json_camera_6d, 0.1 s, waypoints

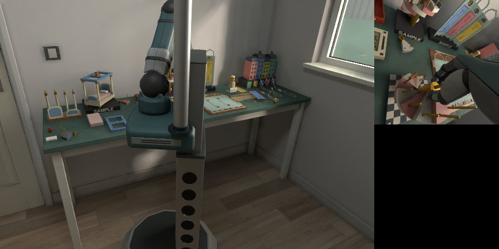R 14 -209 1617, 0 93 37, 23 -36 90, 18, tips 15 30 125, 21 63 125, 4 63 125. Base. Camera 1479, 3 -89 -45
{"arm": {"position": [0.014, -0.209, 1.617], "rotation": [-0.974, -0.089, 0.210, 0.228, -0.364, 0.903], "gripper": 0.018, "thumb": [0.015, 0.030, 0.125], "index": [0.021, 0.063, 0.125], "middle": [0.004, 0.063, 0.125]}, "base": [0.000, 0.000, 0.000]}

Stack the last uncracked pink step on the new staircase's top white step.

{"arm": {"position": [0.014, -0.209, 1.617], "rotation": [-0.972, -0.100, 0.214, 0.236, -0.359, 0.903], "gripper": 0.042, "thumb": [0.015, 0.018, 0.125], "index": [0.021, 0.075, 0.125], "middle": [0.004, 0.076, 0.125]}, "base": [0.000, 0.000, 0.000]}
